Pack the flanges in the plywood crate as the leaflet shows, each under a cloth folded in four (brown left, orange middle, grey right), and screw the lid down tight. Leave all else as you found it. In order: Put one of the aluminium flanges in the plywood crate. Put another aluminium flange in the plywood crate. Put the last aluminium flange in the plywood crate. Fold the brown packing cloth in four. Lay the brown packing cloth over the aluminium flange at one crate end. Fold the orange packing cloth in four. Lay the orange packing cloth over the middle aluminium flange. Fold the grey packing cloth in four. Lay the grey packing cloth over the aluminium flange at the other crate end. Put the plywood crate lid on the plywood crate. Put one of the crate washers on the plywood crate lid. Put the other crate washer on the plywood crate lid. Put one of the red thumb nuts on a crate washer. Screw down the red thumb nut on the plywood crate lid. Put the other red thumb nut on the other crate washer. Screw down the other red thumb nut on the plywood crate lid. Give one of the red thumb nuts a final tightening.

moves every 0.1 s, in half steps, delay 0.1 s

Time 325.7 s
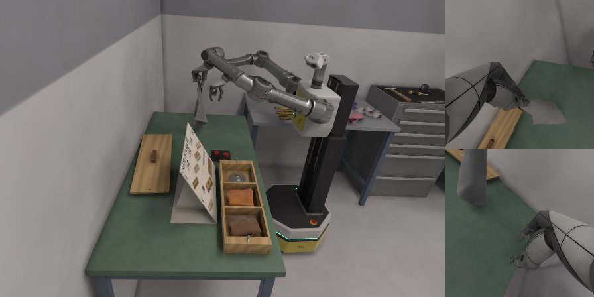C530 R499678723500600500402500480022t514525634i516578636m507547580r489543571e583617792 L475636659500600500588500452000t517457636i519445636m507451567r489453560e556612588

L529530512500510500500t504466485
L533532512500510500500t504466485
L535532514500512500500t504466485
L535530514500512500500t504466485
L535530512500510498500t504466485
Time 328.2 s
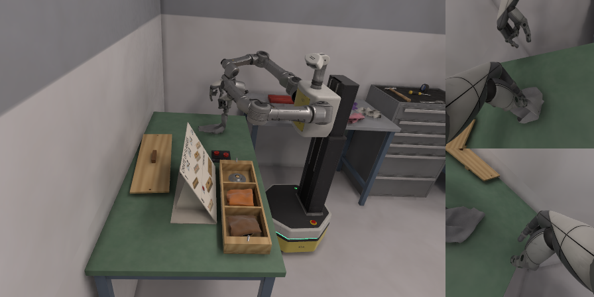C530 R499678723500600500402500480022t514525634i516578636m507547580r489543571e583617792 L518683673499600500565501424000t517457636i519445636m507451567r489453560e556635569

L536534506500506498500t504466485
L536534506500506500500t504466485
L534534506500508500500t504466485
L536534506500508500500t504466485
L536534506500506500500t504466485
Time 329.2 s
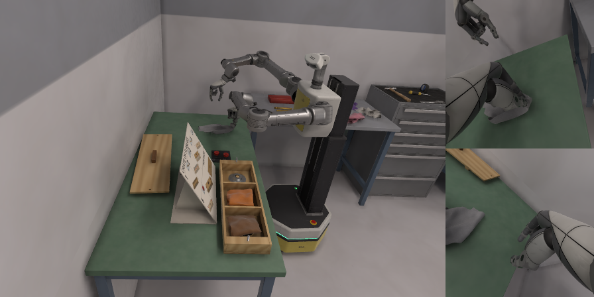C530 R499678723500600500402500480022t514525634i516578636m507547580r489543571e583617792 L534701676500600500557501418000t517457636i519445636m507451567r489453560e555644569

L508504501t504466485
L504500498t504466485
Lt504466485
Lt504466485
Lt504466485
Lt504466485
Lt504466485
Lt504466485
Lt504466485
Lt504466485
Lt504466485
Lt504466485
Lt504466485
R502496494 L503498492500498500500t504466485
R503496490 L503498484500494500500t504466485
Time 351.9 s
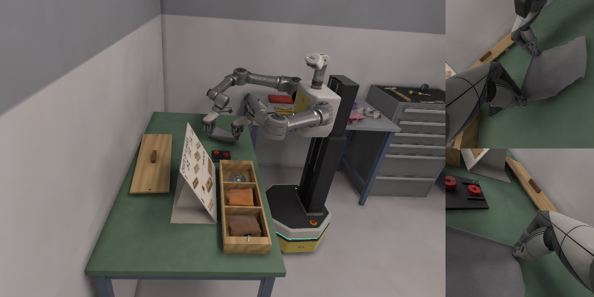C530 R493707641500600500426500433000t517541636i518554635m506547574r489545566e541638738 L535698621500600500599500510000t517455635i519444636m507451567r489453560e573636538

Rt504533485m500500497 Lt504468485
Rt504532485m500500497r500501497 Lt504468485
Rt504532486m500500497r500501497 Lt504468485
Rt504532486m500501497 Lt504468485
Rt504532486 Lt504468485
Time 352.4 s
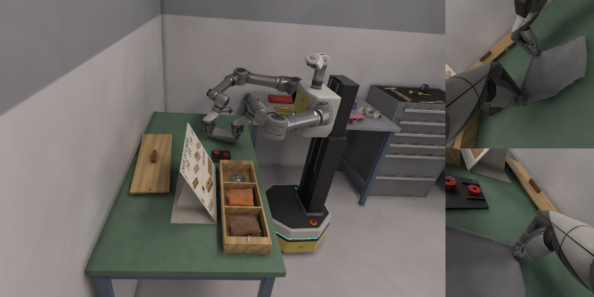C530 R493707641500600500426500433000t517541635i518553635m507548569r489547561e541638738 L535698621500600500599500510000t517455635i519444636m507451567r489453560e573636538

Rt504532486 Lt504468485
R500492506t504532486 L500492500500502500500t504468485
R499484508500502500500t504532486 L494484500500506500500t504468485
R501474512500504500500t504532486 L488476501500508500500t504468485
R501468514500504500500t504532486 L484470499500512500500t504468485
R501460518500506500500t504532486 L478462501500516500500t504468485
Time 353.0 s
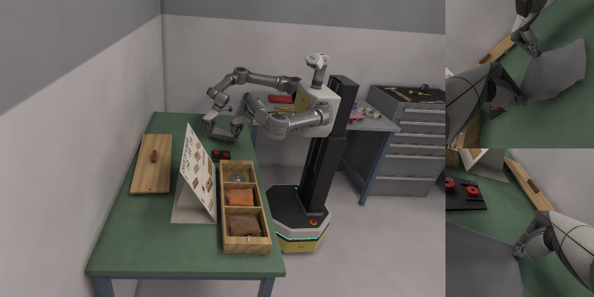C530 R493703643500600500425500434000t517541635i518553635m507548568r489547561e542635740 L533695622500600500600500506000t517455635i519444636m507451567r489453560e574634537

R501454520500506500500t504532486 L474456500500518500500t504468485
R501450520500506500500t504532486 L470454500500518500500t504468485
R501452520502506500500t504532486 L470454500500518502500t504468485
R501452520502506500500t504532486 L470456500500518502500t504468485
R499450520500506500500t504532486 L470456500500516500500t504468485
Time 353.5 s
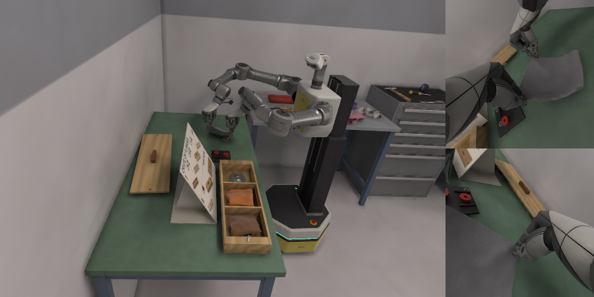C530 R492691648500600500421500439000t517541635i518553635m507548568r489547561e544628744 L525684622500600500599500489000t517455635i519444636m507451567r489453560e576629535

R499452522500508500500t504532486 L468456500500516500500t504468485
R499452522500508500500t504532486 L466458502502514500500t504468485
R497452520500506500500t504532486 L466460502502514500500t504468485
R495452522500506500500t504532486e508474506 L466460500500514502500t504468485
R497452522500506500500t504532486 L464458500500514502500t504468485
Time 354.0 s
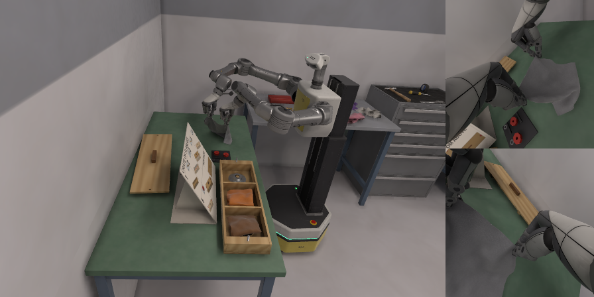C530 R491679653500600500417500444000t517541635i518553635m507548568r489547561e547621748 L516673622500600500597499475000t517455635i519444636m507451567r489453560e576626536

R497452522500506500500t504532486 L466458502500514500500t504468485
R495452522500506500500t504532486 L466460502500514500500t504468485
R495454522502506500500t504532486 L466462502502514500500t504468485
R495454522502508500500t504532486 L464462502502512502500t504468485
R495452522500508500500t504532486 L462462502500512502500t504468485
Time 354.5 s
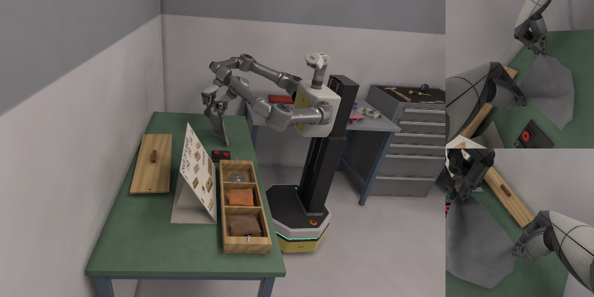C530 R489666659500600500414500449000t517542635i518553635m507548568r489547561e549614751 L505662622501600500593499463000t517456635i519444636m507451567r489453560e573624539

R497452522500506500500t504532486 L460464501500512502500t504468485
R494454524500506500500t504532486 L460468499500510500500t504468485
R495460520500506500500t504532486 L466472500500508500500t504468485
R495466516500506500500t504532486 L472478500500506502500t504468485
R497474512t504532486 L480482501502506502500t504468485
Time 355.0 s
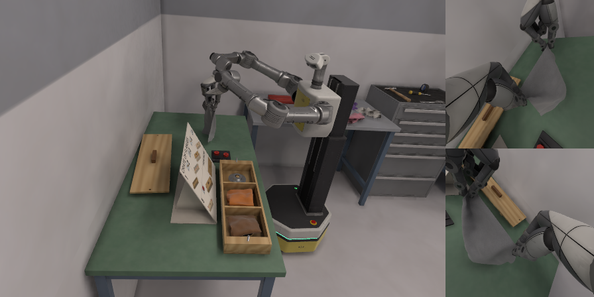C530 R487655665500600500411500454000t517542635i518553635m507548568r489547561e552610753 L495654622501600499589499454000t517456635i519444636m507451567r489453560e569623545

R499482510500504500500t504532486 L486488499t504468485
R502490506t504532486 L492492499t504468485
R502494502t504532486 Lt504468485
Rt504532486 Lt504468485
Rt504532486 L504500498t504468485
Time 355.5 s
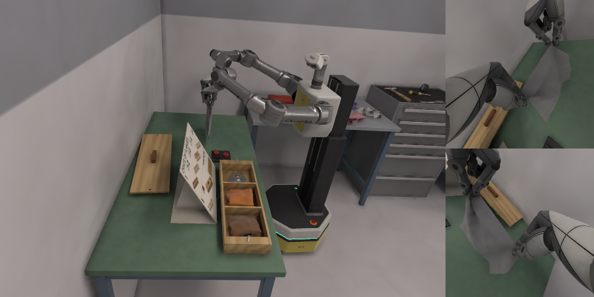C530 R487652666500600500410500456000t517542635i518553635m507548568r489547561e552609753 L492652622500600500588500452000t517456635i519444636m507451567r489453560e568623547

Rt504532486 Lt504468485
Rt504532486 Lt504468485
Rt504532486 Lt504468485
Rt504532486 Lt504468485
Rt504532486 Lt504468485
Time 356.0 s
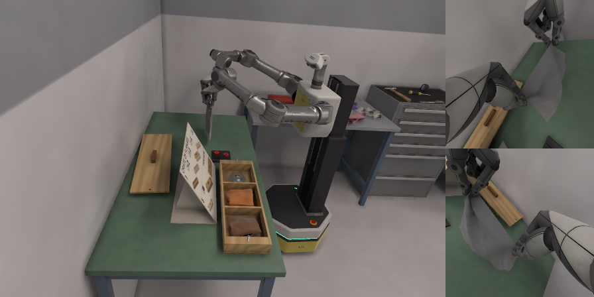C530 R487652666500600500410500456000t517542635i518553635m507548568r489547561e552609753 L492652622500600500588500452000t517456635i519444636m507451567r489453560e568623546

Rt504532486 Lt504468485
Rt504532486 Lt504468485
Rt504532486 Lt504468485
Rt504532486 Lt504468485
Rt504532486 Lt504468485
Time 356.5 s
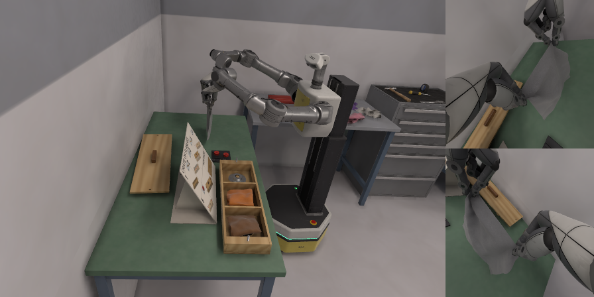C530 R487652666500600500410500456000t517542635i518553635m507548568r489547561e552609753 L492652622500600500588500452000t517456635i519444636m507451567r489453560e568623546

Rt504532486 Lt504468485
Rt504532486 Lt504468485
Rt504532486 Lt504468485
Rt504532486 Lt504468485
Rt504532486 Lt504468485
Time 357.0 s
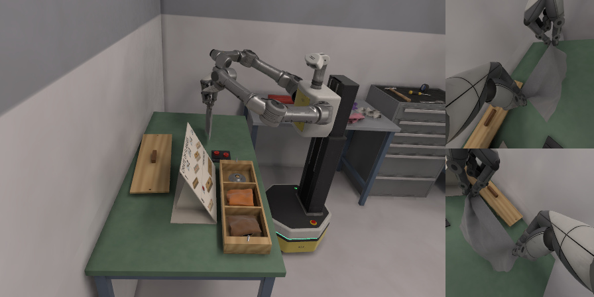C530 R487652666500600500410500456000t517542635i518553635m507548568r489547561e552609753 L492652622500600500588500452000t517456635i519444636m507451567r489453560e568623546

Rt504532486 Lt504468485
Rt504532486 Lt504468485
Rt504532486 Lt504468485
Rt504532486 Lt504468485
Rt504532486 Lt504468485
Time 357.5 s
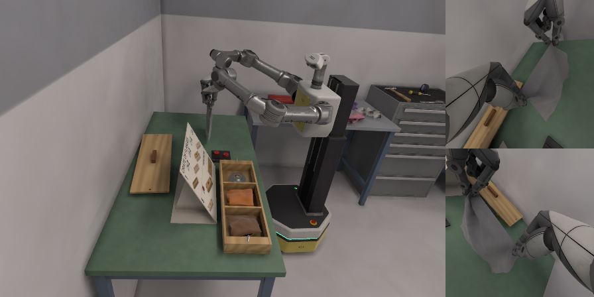C530 R487652666500600500410500456000t517542635i518553635m507548568r489547561e552609753 L492652622500600500588500452000t517456635i519444636m507451567r489453560e568623546

Rt504532486 Lt504468485
Rt504532486 Lt504468485
Rt504532486 Lt504468485
Rt504532486 Lt504468485
Rt504532486 Lt504468485
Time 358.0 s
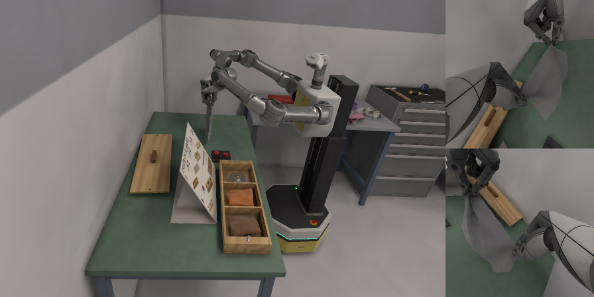C530 R487652666500600500410500456000t517542635i518553635m507548568r489547561e552609753 L492652622500600500588500452000t517456635i519444636m507451567r489453560e568623546

Rt504532486 Lt504468485
Rt504532486 Lt504468485
Rt504532486 Lt504468485
Rt504532486 Lt504468485
Rt504532486 Lt504468485
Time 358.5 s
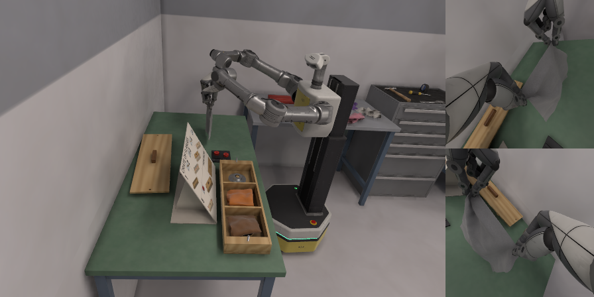C530 R487652666500600500410500456000t517542635i518553635m507548568r489547561e552609753 L492652622500600500588500452000t517456635i519444636m507451567r489453560e568623546

Rt504532486 Lt504468485
Rt504532486 Lt504468485
Rt504532486 Lt504468485
Rt504532486 Lt504468485
Rt504532486 Lt504468485
Rt504532486 Lt504468485
Rt504532486 Lt504468485
R504500500t504532486 L504500500t504468485
R508506501t504532486 L504506500t504468485
R510512501t504532486 L506514500498502500500t504468485
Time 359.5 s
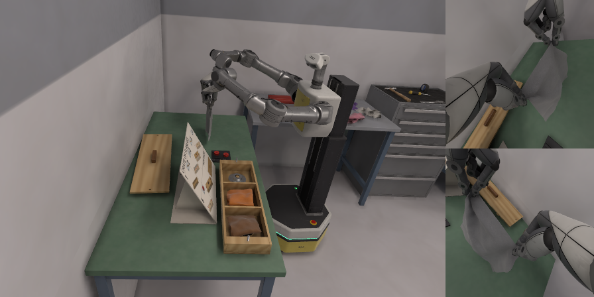C530 R487652666500600500410500456000t517542635i518553635m507548568r489547561e552609754 L492652622500600500588500452000t517456635i519444636m507451567r489453560e569623546

R514516501t504532486 L508520501t504468485
R520520503t504532486 L512526501t504468485
R526524504t504532486 L516530501t504468485
R532526504t504532486 L520532501t504468485
R534524504t504532486 L524530502t504468485
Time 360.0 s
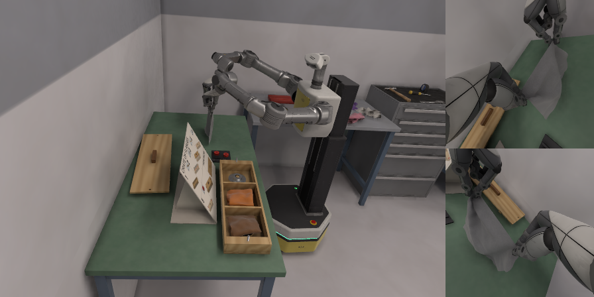C530 R491658667500600500410500456000t517542635i518553635m507548568r489547561e553611757 L494659622500600499587500451000t517456635i519444636m507451567r489453560e569627544

R536522504t504532486 L528526502t504468485
R536522504t504532486 L532524502t504468485
R534524504t504532486 L534524502t504468485
R532524504t504532486 L534524502t504468485
R532526504t504532486 L532524504t504468485
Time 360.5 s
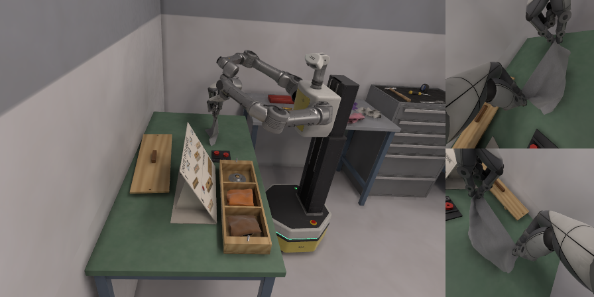C530 R500665667500600500410500456000t517542635i518553635m507548568r489547561e555612761 L502667623500600499587500452000t517456635i519444636m507451567r489453560e572629540

R532526504t504532486 L532526504t504468485
R532526506t504532486e504502506 L532526502t504468485
R532526504t504532486 L532526502t504468485
R532526504t504532486 L532526502t504468485
R530526504t504532486 L532528502t504468485
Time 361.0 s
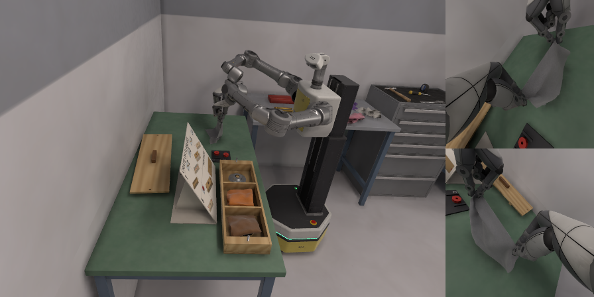C530 R508672668500600500410500456000t517542635i518553635m507548568r489547561e556613763 L510674624500600499587500452000t517456635i519444636m507451567r489453560e575632536

R530526504t504532486 L532528502t504468485
R532526504t504532486 L532526502t504468485
R532526504t504532486 L530526502t504468485
R532526504t504532486 L530528504t504468485
R532528506t504532486 L532528504t504468485
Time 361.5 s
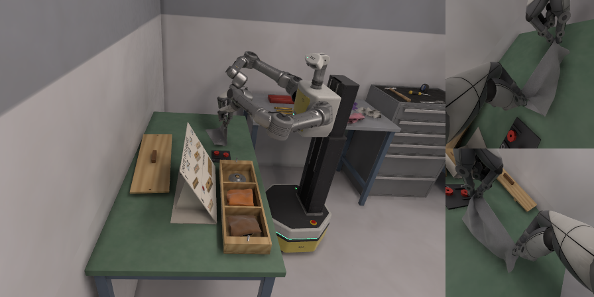C530 R516680669500600500410500456000t517542635i518553635m507548568r489547561e557615765 L518682625500600500587500451000t517456635i519444636m507451567r489453560e577635533

R532528506t504532486 L532526502t504468485
R532526504t504532486 L530526502t504468485
R532526504t504532486 L530528502t504468485
R532526504t504532486 L532528502t504468485
R530526504t504532486 L532526502t504468485
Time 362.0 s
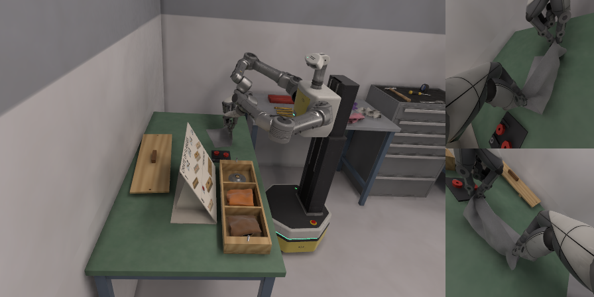C530 R524688670500600500410500456000t517542635i518553635m507548568r489547561e557618766 L526689626500600500587500451000t517456635i519444636m507451567r489453560e578638532

R530524504t504532486 L528524502t504468485
R526522504t504532486 L524522502t504468485
R520516503t504532486 L520516501t504468485
R516512503t504532486 L516512501t504468485
R510506501t504532486 L510508501t504468485
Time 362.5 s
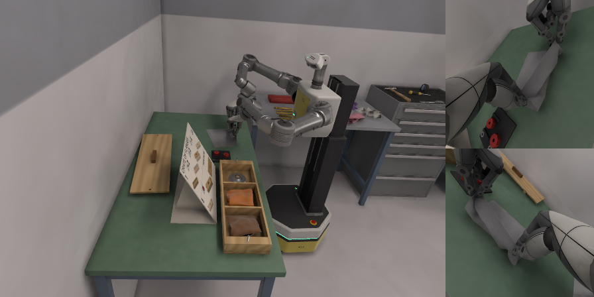C530 R530694671500600500410500456000t517542635i518553635m507548568r489547561e556620767 L532695626500600500587500451000t517456635i519444636m507451567r489453560e579640530

Rt504532486 Lt504468485
R502498500t504532486 Lt504468485
Rt504532486 Lt504468485
Rt504532486 Lt504468485
Rt504532486 Lt504468485
Rt504532486 Lt504468485
Rt504532486 Lt504468485
Rt504532486 Lt504468485
Rt504532486 Lt504468485
R500498500t504532486 Lt504468485
R496498500t504532486 L498500500t504468485
R488498499t504532486 L492500499t504468485
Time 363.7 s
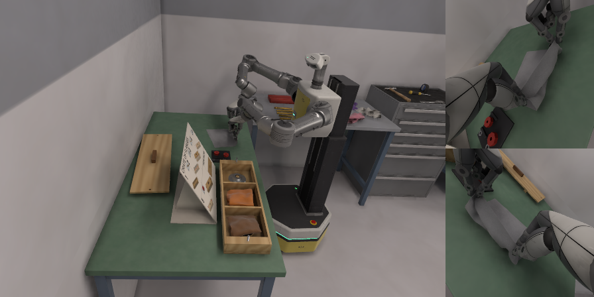C530 R530695671500600500410500456000t517542635i518553635m507548568r489547561e556620766 L532696626500600500587500451000t517456635i519444636m507451567r489453560e579641531

R482500499t504532486 L488500499t504468485
R478500499t504532486 L486502499t504468485
R474500498t504532486 L484502499t504468485
R470500496500502502500t504532486 L480502499t504468485
R468502496t504532486e493500488 L480502499t504468485
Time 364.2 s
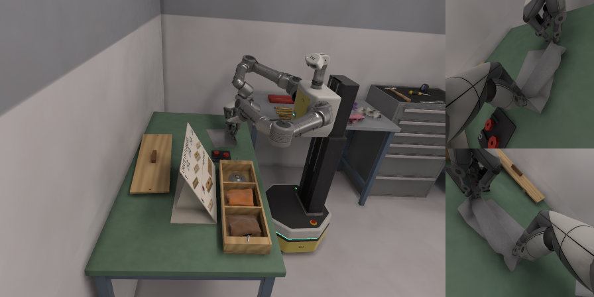C530 R524695670500600500410500457000t517542635i518553635m507548568r489547561e555622765 L528697626500600499587499451000t517456635i519444636m507451567r489453560e578642532

R468502496500502500500t504532486e493502490 L480504499t504468485
R468500498500502500500t504532486e493506490 L482502499t504468485
R470500496t504532486 L482502501502500502500t504468485
R470502496500502502500t504532486 L482504501t504468485
R470504498t504532486 L480504499t504468485
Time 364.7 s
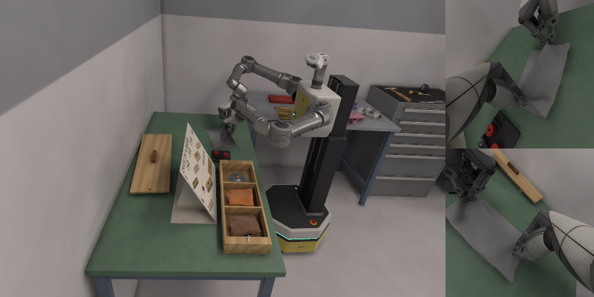C530 R515697669500600501409500458000t517542635i518553635m507548568r489547561e553622763 L522699626500600500587500451000t517456635i519444636m507451567r489453560e577643533

R470506498t504532486 L480504499t504468485
R470506496498502500500t504532486 L482506499t504468485
R472508496t504532486 L484506501t504468485
R472508496500504502500t504532486 L484506501t504468485
R472508498t504532486 L482508499t504468485
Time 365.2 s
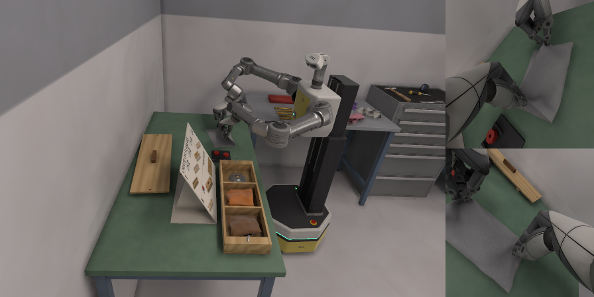C530 R507699668500600500408500460000t517542635i518553635m507548568r489547561e551625760 L517701626500600500587500451000t517456635i519444636m507451567r489453560e575645534

R472508496t504532486 L482508499t504468485
R472508496500502500500t504532486 L482506499t504468485
R470508496t504532486 L484506499t504468485
R472508496500504502500t504532486 L484506499t504468485
R472508496t504532486 L484508501t504468485
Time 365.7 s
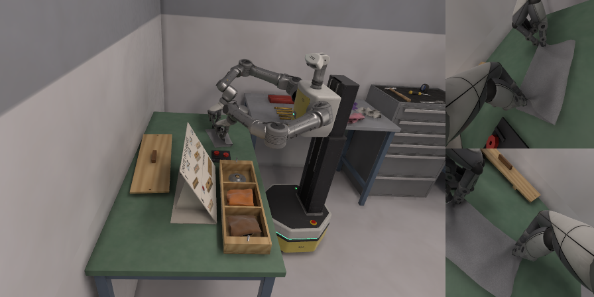C530 R498702667500600501408500462000t517542635i518553635m507548568r489547561e549628757 L512703626500600500587500451000t517456635i519444636m507451567r489453560e574646536

R472508498t504532486 L486510499t504468485
R476512498498502500500t504532486 L492512499t504468485
R482514499t504532486 L496514500t504468485
R490516499t504532486 L500514500t504468485
R500518502t504532486 L504512500t504468485
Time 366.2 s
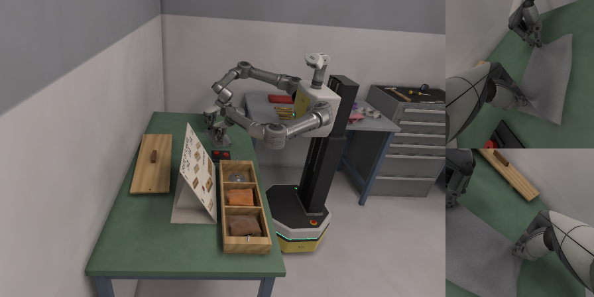C530 R492705667500600500407500463000t517542635i518553635m507548568r489547561e547631755 L509707625500600500587500452000t517456635i519444636m507451567r489453560e573649537

R504516502t504532486 L504510502t504468485
R506512502t504532486 L504508502t504468485
R504506500t504532486 Lt504468485
R504502500t504532486 Lt504468485
Rt504532486 Lt504468485
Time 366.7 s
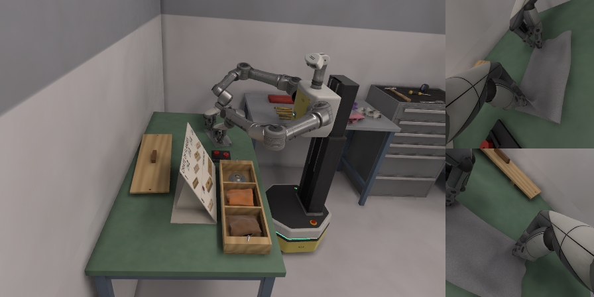C530 R493709667500600500407500463000t517542635i518553635m507548568r489547561e547632755 L509709626500600500587500451000t517456635i519444636m507451567r489453560e573650537

Rt504532486 Lt504468485
Rt504532486 L502500500t504468485
Rt504532486 Lt504468485
Rt504532486 Lt504468485
Rt504532486 Lt504468485
Rt504532486 Lt504468485
R500500498t504532486 L504498498t504468485
R500500496500502500500t504532486 L504500496t504468485
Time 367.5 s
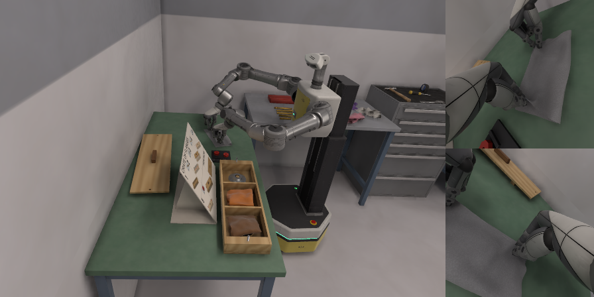C530 R493709667500600500407500463000t517542635i518553635m507548568r489547561e547633754 L509709626500600500587500451000t517456635i519444636m507451567r489453560e574650537

R500502494t504532486 L502502494t504468485
R498502494t504532486 L502502494t504468485
R498504494t504532486 L504502494t504468485
R500504494500502500500t504532486 L504500494t504468485
R500502496t504532486 L502500494t504468485
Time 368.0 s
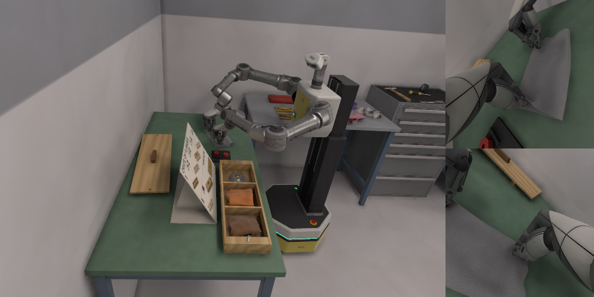C530 R492710665500600500407500464000t517542635i518553635m507548568r489547561e546633752 L510710624500600500587500451000t517456635i519444636m507451567r489453560e574650536

R500500498t504532486 Lt504468485
Rt504532486 Lt504468485
Rt504532486 Lt504468485
Rt504532486 Lt504468485
Rt504532486 Lt504468485
R502498500t503528488i505476488 L504498500t503472487i504527486m500500501r500500501
R500498500t501512494i502492496m500499505r500498504 Lt501488494i501511495m500501506r500502505
R498498500t499494498i499511500m500500506r500497508 Lt498508499i498491500r500503507
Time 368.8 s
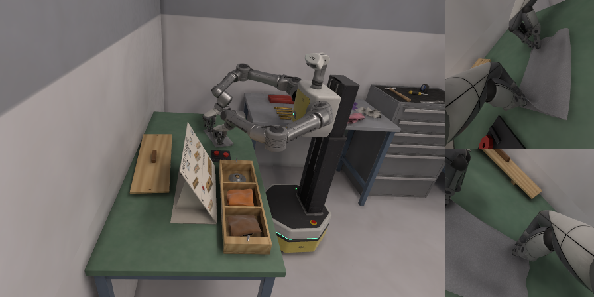C530 R492710665500600500407500464000t517542635i518553635m507548568r489547561e546634752 L510710624500600500587500451000t517456635i519445636m507451568r489453561e575650536

R498498498t498488499i497520501m500498509r500499507 Lt498514499i498483500m500502509r500501506
Rt498487500i497519500m500499508r500499506 L504498498t497515499i498483499m500502505r500501506
R500498498i498511500m500499504r500499504 Lt499510500i499489500m500501504r500501505
R498498500t500497500i500502500m500501502 Lt499503500i499497500m500500503r500501503
R498498500i500499500m500501501r500500501
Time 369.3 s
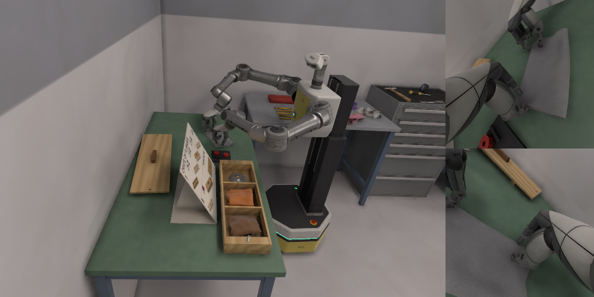C530 R491710664500600500407500464015t515529634i516573635m507546579r489543571e546634751 L510710623500600500587500451015t515471634i516427635m507454578r490457571e575650535

R498498500t500501500 L504498500t500499500i500502500m500499502
R498498498
Ri500499500 Li500501500
R500498498
R500498500
